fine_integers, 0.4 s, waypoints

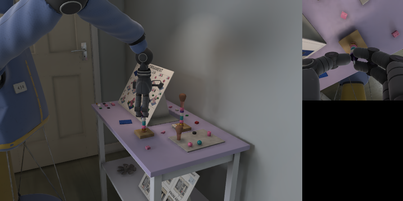R 696 -9 96, -1 0 -100, -8 -100 0, 4, tips 0 -15 159, 15 10 160, -15 13 161. Base. Camera 821 -1088 508, -8 95 -30, 100 9 0
69569,-900,9586,31368,-1306,-136,379,0,-1456,15870,1517,1000,15995,-1517,1347,16074,0,0,0

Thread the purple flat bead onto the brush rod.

69591,-898,9346,31384,-1306,-106,0,0,-1248,15760,1517,1085,15949,-1517,865,15805,13,38,-1
